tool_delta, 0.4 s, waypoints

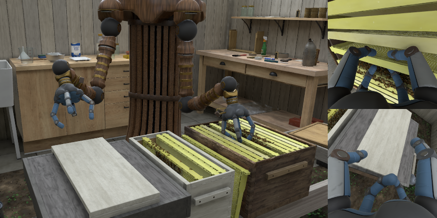R -379 450 1310, 35 72 -60, -93 23 -27, 109, tips 0 -69 179, 110 0 179, 0 59 179, 27 0 119. L 396 585 1474, 21 91 -35, -93 30 21, 53, tips 0 33 177, 37 0 179, 0 -40 179, -30 2 177. Camera 1319, 1 28 96, 100 -2 0

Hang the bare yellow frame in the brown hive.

R500500500500500500501t500500500i500500500m500500500r499500495 L504502495503500500511t500514505i498499500m500505500r489496503
